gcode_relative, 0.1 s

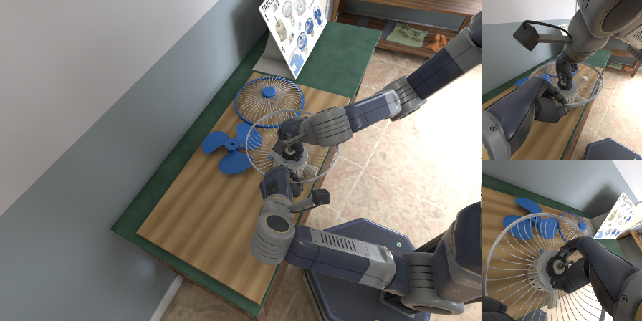R 417 -15 120, 0 0 -100, 79 -61 0, 49, tips 15 14 124, 24 78 126, 6 78 125, -10 42 56, -22 42 51. L 356 94 148, -27 -54 -80, -76 63 -17, 0, tips 17 -40 124, 19 -52 125, 7 -45 63, -10 -43 56, -22 -41 51. Base. Camera 270 417 757, 34 -44 -83, -87 -48 -10

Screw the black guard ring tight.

T1 G91 G1 X0.4 Y0.3 Z0.2 A0.1 B-0.1 C2.2 S49.9
T1 M100 (thumb) -0.4 -3.0 0.1
T1 M100 (index) 0.0 2.9 0.0
T1 M100 (middle) 0.0 2.3 0.1
